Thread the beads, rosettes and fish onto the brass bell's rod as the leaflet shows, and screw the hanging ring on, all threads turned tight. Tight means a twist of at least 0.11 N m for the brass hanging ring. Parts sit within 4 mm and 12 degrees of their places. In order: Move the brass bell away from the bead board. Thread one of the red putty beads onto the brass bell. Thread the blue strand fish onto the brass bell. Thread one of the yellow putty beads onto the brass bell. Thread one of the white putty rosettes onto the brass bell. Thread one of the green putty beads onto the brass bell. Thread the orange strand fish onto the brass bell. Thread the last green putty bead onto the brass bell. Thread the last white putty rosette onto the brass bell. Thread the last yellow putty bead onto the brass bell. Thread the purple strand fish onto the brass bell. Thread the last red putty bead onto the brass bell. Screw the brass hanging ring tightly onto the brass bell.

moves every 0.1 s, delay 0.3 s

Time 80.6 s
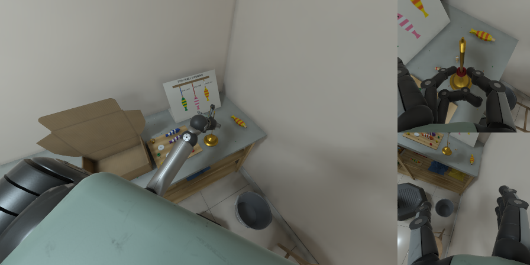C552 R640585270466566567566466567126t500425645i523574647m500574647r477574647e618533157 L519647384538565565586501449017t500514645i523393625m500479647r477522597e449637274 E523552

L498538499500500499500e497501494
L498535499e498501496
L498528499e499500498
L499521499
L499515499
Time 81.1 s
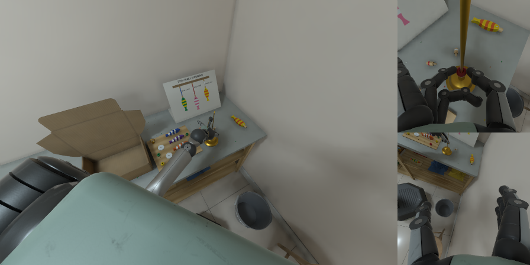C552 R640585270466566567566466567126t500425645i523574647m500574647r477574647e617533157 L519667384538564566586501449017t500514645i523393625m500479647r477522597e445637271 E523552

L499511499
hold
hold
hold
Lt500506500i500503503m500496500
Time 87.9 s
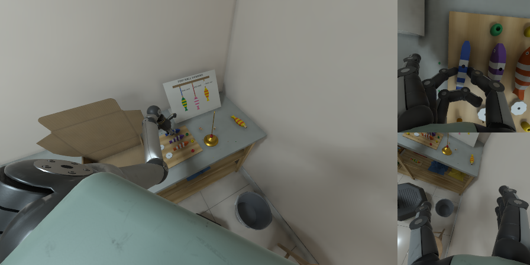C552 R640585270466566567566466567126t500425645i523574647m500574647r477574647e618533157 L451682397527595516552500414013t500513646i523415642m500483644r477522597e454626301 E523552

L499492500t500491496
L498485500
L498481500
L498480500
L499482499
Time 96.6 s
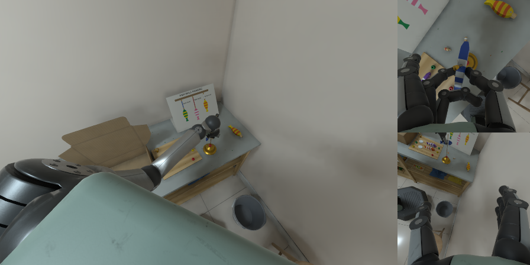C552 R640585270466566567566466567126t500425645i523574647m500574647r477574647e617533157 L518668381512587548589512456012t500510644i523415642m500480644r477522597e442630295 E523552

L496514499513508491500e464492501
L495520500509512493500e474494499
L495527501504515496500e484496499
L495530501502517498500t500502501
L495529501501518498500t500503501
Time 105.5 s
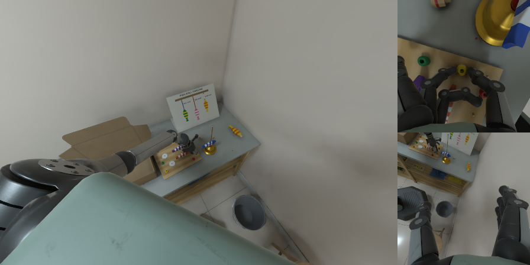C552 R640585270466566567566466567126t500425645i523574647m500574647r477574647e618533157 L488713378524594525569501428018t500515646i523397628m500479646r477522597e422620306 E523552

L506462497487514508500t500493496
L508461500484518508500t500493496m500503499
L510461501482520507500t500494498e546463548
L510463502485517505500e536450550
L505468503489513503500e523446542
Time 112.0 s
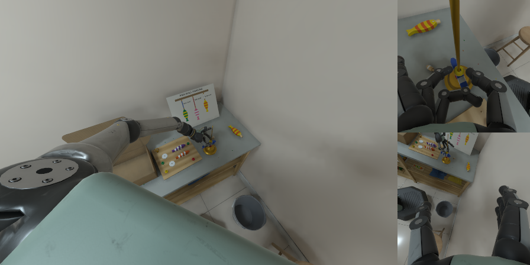C552 R640585270466566567566466567126t500425645i523574647m500574647r477574647e617533157 L517692382577564500499501400026t500514643i523397628m500470647r477522597e428598330 E523552

hold
hold
L492493499
L484486498
L478483497
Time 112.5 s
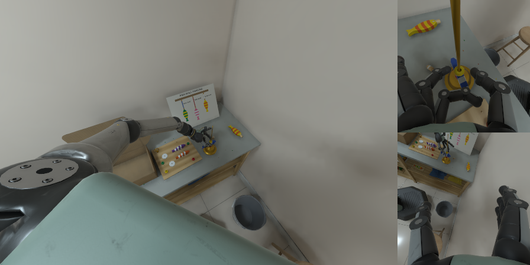C552 R640585270466566567566466567126t500425645i523574647m500574647r477574647e617533157 L517692382577564500499501400037t500522644i523397628m500467647r477522597e428598330 E523552

L478483496
L482485497
L489490498
L495495499
hold
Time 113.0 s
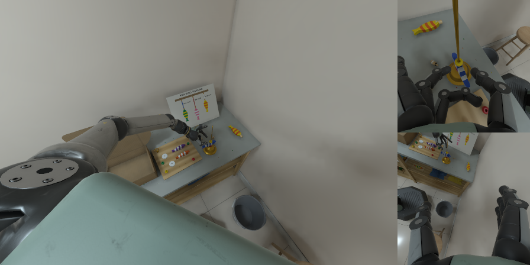C552 R640585270466566567566466567126t500425645i523574647m500574647r477574647e618533157 L508684381576564500499501400037t500522644i523397628m500467647r477522597e416593329 E523552

hold
hold
L492497498506505503500t500516500i500501501m500490497r500490523
L484496496512511506500t500518494m500494493r500439552
L477496493515516508500t500512489m500499489r500377528
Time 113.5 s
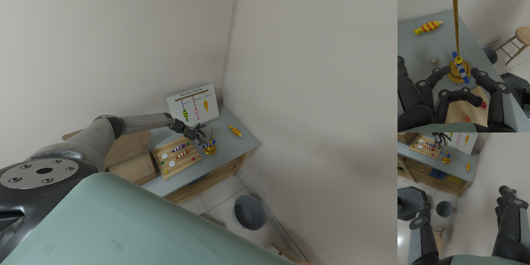C552 R640585270466566567566466567126t500425645i523574647m500574647r477574647e617533157 L507683381577564500499501400037t500522644i523397628m500467647r477522597e414593328 E523552

L473497491517519510500t500502485m500506486r500387505e487478505
L473498490518521510500t500496495i500501502m500504499r500431480
L473500489518523510500t500506503i500500501m500498500r500478484
L474502487517523510500t500503501m500500497r500493494
L474502487516523511500t500503498m500502494
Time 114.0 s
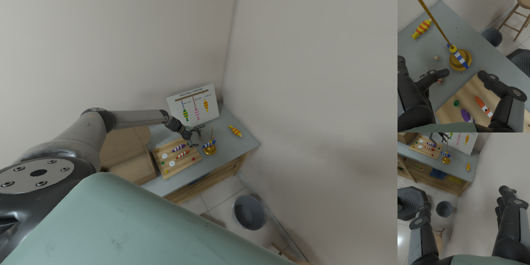C552 R640585270466566567566466567126t500425645i523574647m500574647r477574647e618533157 L495682378565576499467527410049t500534633i523397629m500467634r477404635e407583330 E523552

L474504487515524511500t500498493
L474505486514525510500t500495497i500502502m500507498r500502502
L475507486512526510500t500500499i500499499m500500499r500501500
L476507486511526511500t500499500i500500499m500501499e501489504
L477508486511526510500t500501500m500497500r500499499e501489504
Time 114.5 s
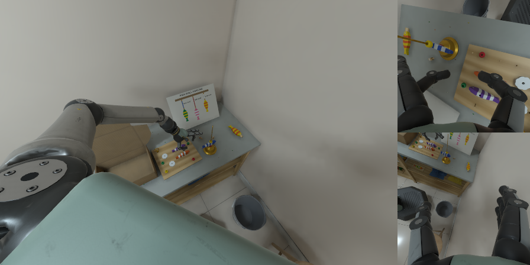C552 R640585270466566567566466567126t500425645i523574647m500574647r477574647e618533157 L481684371548588498426540445047t500534630i523398630m500469631r477398629e401575330 E523552

L477509486510527510500t500500499i500497497
L477510485508528510500t500500499i500498498
L477511485507527510500
L478512486506527510500i500497498
L479513486505528510500i500497498
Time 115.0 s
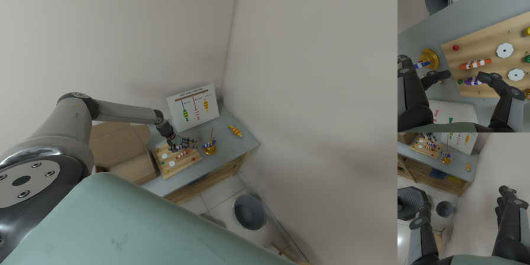C552 R640585270466566567566466567126t500425645i523574647m500574647r477574647e618533157 L468690363529596496404529497047t500534630i523401632m500469631r477397629e401571331 E523552

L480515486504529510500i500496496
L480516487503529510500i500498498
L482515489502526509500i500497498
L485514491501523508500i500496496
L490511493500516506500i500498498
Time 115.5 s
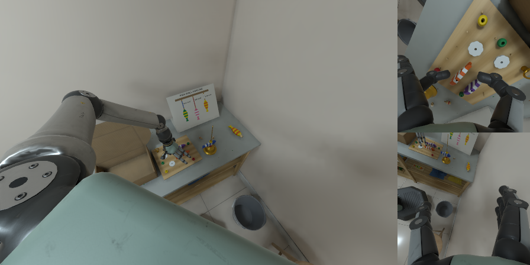C552 R640585270466566567566466567126t500425645i523574647m500574647r477574647e618533157 L457697356510599495411511545047t500534629i523400631m500468631r477398629e404571333 E523552

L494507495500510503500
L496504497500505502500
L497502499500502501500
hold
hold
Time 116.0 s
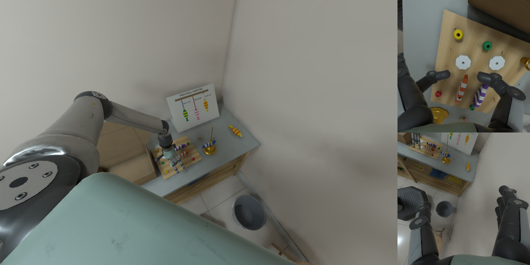C552 R640585270466566567566466567126t500425645i523574647m500574647r477574647e618533157 L451703353498600495430502571047t500534629i523397629m500468631r477398629e410573335 E523552

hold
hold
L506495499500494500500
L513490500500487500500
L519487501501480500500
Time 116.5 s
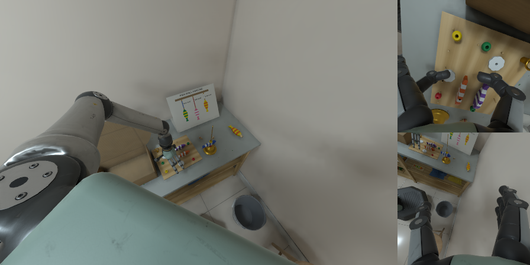C552 R640585270466566567566466567126t500425645i523574647m500574647r477574647e618533157 L451704353497600495431501572047t500534629i523397629m500468631r477398629e410573335 E523552

L523488501501476500500
L520498500500477500500
L515509500499481500500
L508512499499487500500
L503508500500492500500
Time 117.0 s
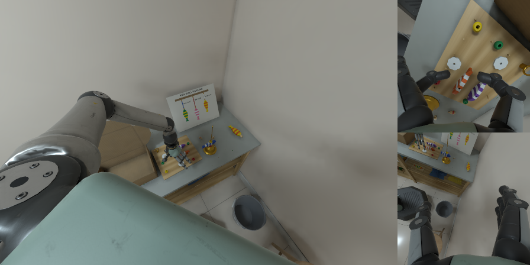C552 R640585270466566567566466567126t500425645i523574647m500574647r477574647e618533157 L461699353499600495410501543047t500534629i523397629m500468631r477398629e413574336 E523552

L500504500501495500500
L500502499
hold
hold
L499500500
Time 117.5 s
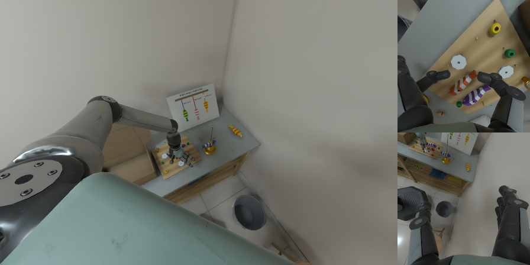C552 R640585270466566567566466567126t500425645i523574647m500574647r477574647e618533157 L464703353499600495404501528047t500534629i523397629m500468631r477398629e416578336 E523552

hold
L499501499500499500500
L501504499500495500500
L503509499500491499500
L504512499500489500500
L504514499500489500500
L503513500500492500500
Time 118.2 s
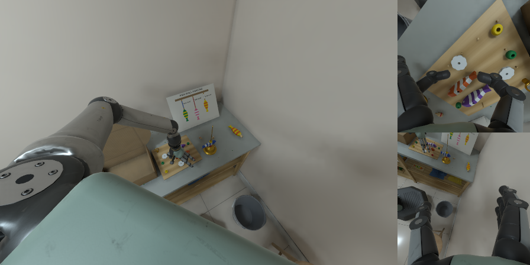C552 R640585270466566567566466567126t500425645i523574647m500574647r477574647e618533157 L464705353500600495403501523047t500534629i523397629m500468631r477398629e417580336 E523552

L501514499500496500500
L500514500
L499515499
L499513500
L498511499
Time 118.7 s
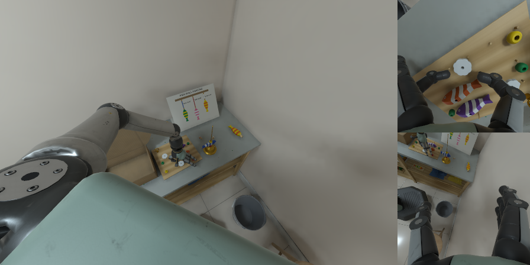C552 R640585270466566567566466567126t500425645i523574647m500574647r477574647e618533157 L466713353500600494400501509047t500534629i523397629m500468631r477398629e421586334 E523552

L499507499
hold
Lm500498503
hold
Lm500497504
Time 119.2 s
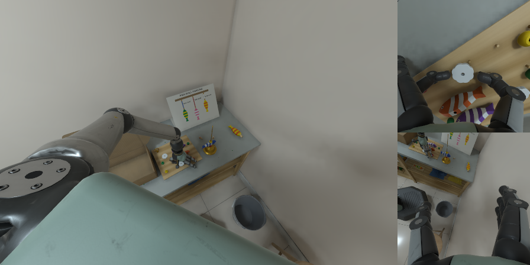C552 R640585270466565567566466567126t500425645i523574647m500574647r477574647e617533157 L466718354501600495400501509046t500534629i523397629m500470628r477398629e423589334 E523552

hold
L497502499m500496505
L498494499
L499485499
L500476500m500499501
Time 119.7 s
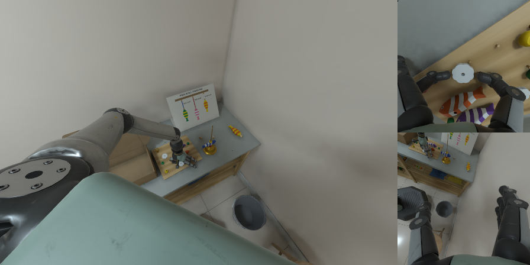C552 R640585270466566567566466567126t500425645i523574647m500574647r477574647e618533157 L466718354501600495400502510046t500534629i523397629m500469629r477398629e422589334 E523552

L499473500m500502498e491482505
L499479499
L499487499500499500500
L500493499
L499496500500500500500
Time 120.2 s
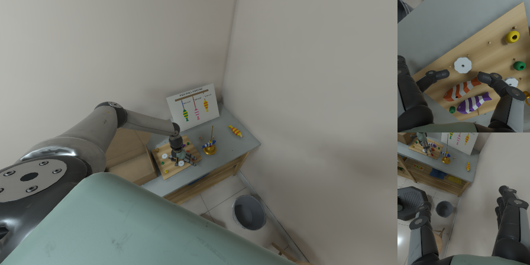C552 R640585270466566567566466567126t500425645i523574647m500574647r477574647e618533157 L466708353501600495400501509049t500534629i523397629m500467632r477398629e418583335 E523552

hold
hold
hold
L499508500
L498516500
L497518500
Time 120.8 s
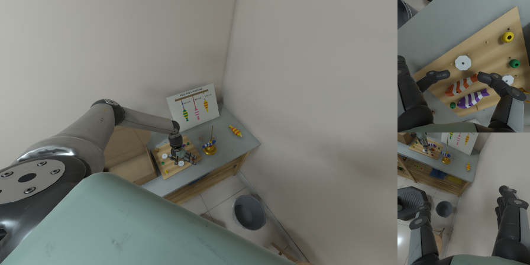C552 R640585270466566567566466567126t500425645i523574647m500574647r477574647e618533157 L466705353500600495400501509048t500534629i523397629m500468631r477398629e417581335 E523552

L499516500
L499515499
L499514499
L499512499
L498510499
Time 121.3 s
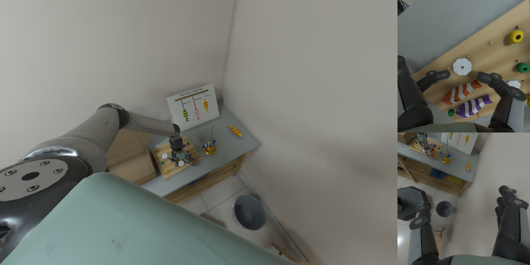C552 R640585270466566567566466567126t500425645i523574647m500574647r477574647e618533157 L466713353500600494400501509048t500534629i523397629m500468631r477398629e421586334 E523552

L499506500
L498504500500499500500
L498504500
Lm500498503
hold
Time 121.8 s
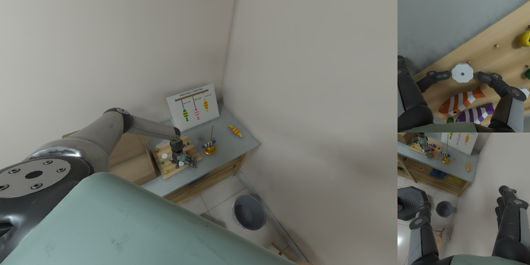C552 R640585270466565567566466567126t500425645i523574647m500574647r477574647e617533157 L466718354501600495400502509047t500534629i523397629m500469629r477398629e422589334 E523552

Lm500497504
hold
L497502500m500496505
L497501500
Lm500496505
hold
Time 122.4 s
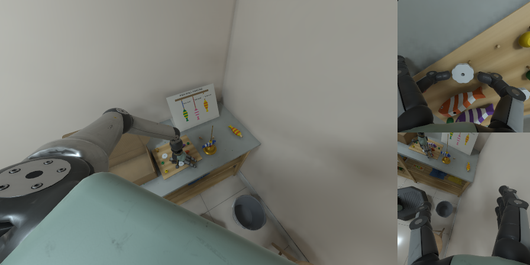C552 R640585270466566567566466567126t500425645i523574647m500574647r477574647e618533157 L466718354502600495400502509047t500534629i523397629m500469629r477398629e422589334 E523552

hold
Lt500497500m500502502
Lt500494500m500506501
Lt500490500m500505501
Lt500493500m500505501
Lm500505501
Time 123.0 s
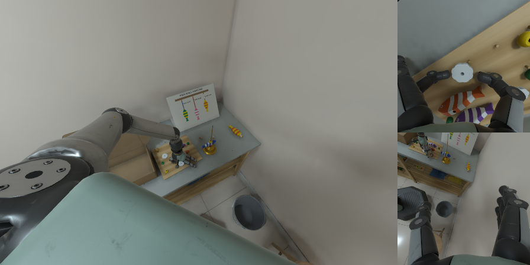C552 R640585270466566567566466567126t500425645i523574647m500574647r477574647e618533157 L466717354502600495400502509044t500532629i523397629m500470630r477398629e422589334 E523552

Lt500497500
Lt500502499m500501500
Lt500500498i500503502m500504499r500502502
Lt500499498i500506505m500505498r500506505
Lt500498499i500506505m500505499
Li500505504r500506505
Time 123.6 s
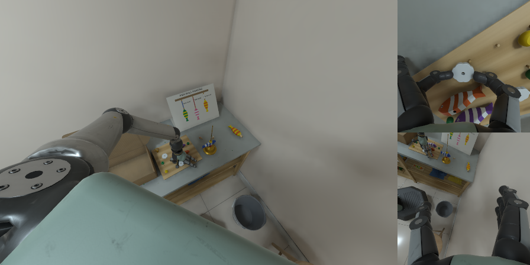C552 R640585270466566567566466567126t500425645i523574647m500574647r477574647e618533157 L466718354501600495400502508034t500526629i523398630m500474630r477398629e422589334 E523552

Li500506504r500506504
Li500506504
hold
L498499499i500503502r500504503
L498495499
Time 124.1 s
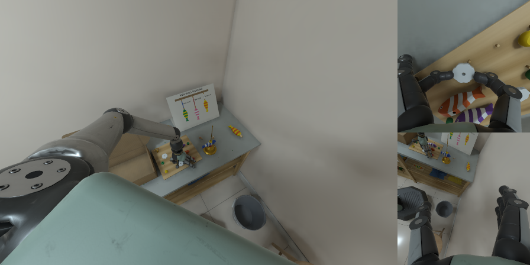C552 R640585270466566567566466567126t500425645i523574647m500574647r477574647e617533157 L466718354501600495400502508034t500527628i523407636m500475629r477405636e422589334 E523552

L499493499
L500492500t500496499i500502501m500505499r500503502
L499493500t500495499i500503502m500506498r500504502
L499496500i500504503m500507498r500505503
Lt500494498i500505503m500509497r500506503
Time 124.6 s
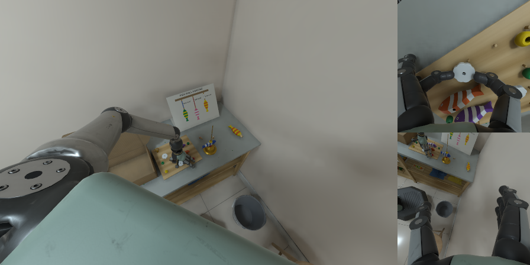C552 R640585270466566567566466567126t500425645i523574647m500574647r477574647e618533157 L466716353501600495400501508033t500526629i523410638m500476630r477409638e421588334 E523552

Li500506504r500506504
Li500506503m500510496r500506503
L499501499i500505503r500505503
L499504499
L499506500t500493497i500503501r500503501
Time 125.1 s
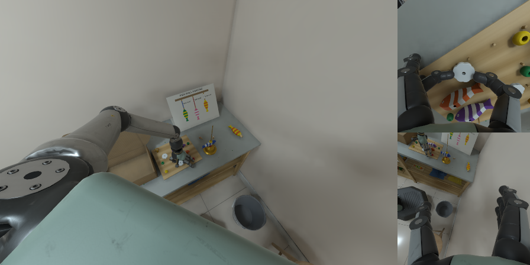C552 R640585270466566567566466567126t500425645i523574647m500574647r477574647e618533157 L466715353501600495400501508032t500526629i523417643m500476630r477417643e421587334 E523552

L499506500e507502501
L498505499
hold
hold
L499503499
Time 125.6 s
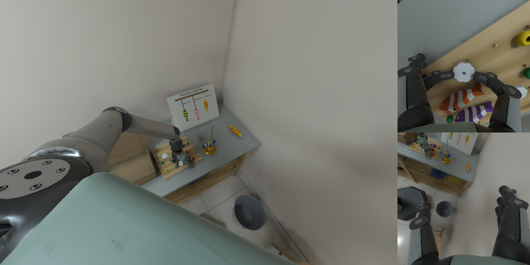C552 R640585270466565567566466567126t500425645i523574647m500574647r477574647e618533157 L466717354502600495400503508032t500526629i523422645m500476630r477419643e422588334 E523552

hold
Lt500497499m500505498r500502501
Lt500499500m500501500r500499500
Lt500501500m500499500r500500501
Lr500501500
Lt500502500m500498500r500502501
Lt500502500m500498500r500502501
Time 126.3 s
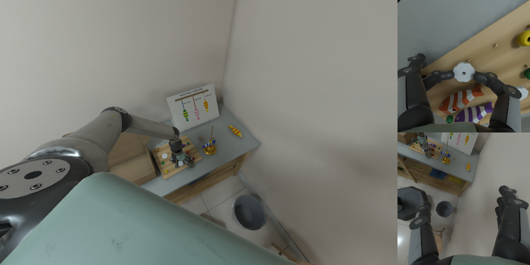C552 R640585270466566567566466567126t500425645i523574647m500574647r477574647e618533157 L466717354503600495400503508033t500526629i523422645m500476631r477416642e421588334 E523552

Lt500506500i500498499m500495500
Lt500507500i500488494m500494500r500493496
Li500486492r500490494
Lt500503500i500486492r500490494
Li500487491r500491493
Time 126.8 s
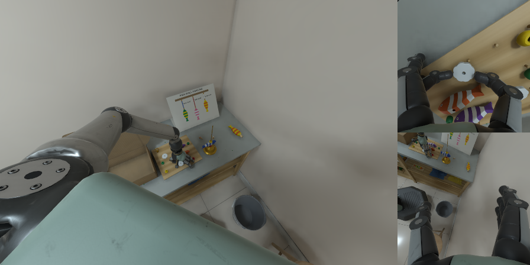C552 R640585270466566567566466567126t500425645i523574647m500574647r477574647e618533157 L466717354502600495400503508042t500531629i523418643m500471631r477414641e421588334 E523552

Li500490492m500498501r500491492
Li500494494r500494495
Li500496497
Lm500497501
hold
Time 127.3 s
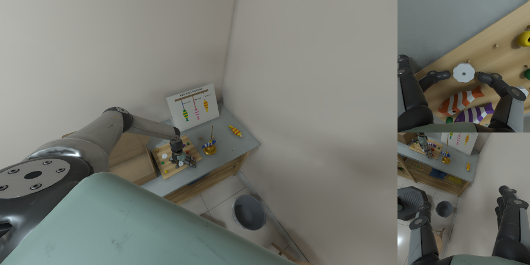C552 R640585270466566567566466567126t500425645i523574647m500574647r477574647e618533157 L466717353501600495400501508047t500534629i523400631m500469630r477398630e422588334 E523552

L500495500
L500486500
L499478500m500499500
L497474499m500501500
L498477499
L499484499
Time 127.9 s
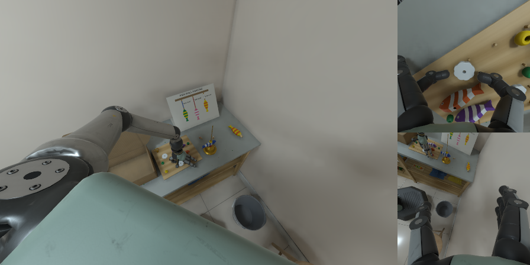C552 R640585270466566567566466567126t500425645i523574647m500574647r477574647e618533157 L466715353501600495400501508049t500534629i523398629m500467631r477397629e421587334 E523552

L500490500
L499495500
hold
L499499499
hold
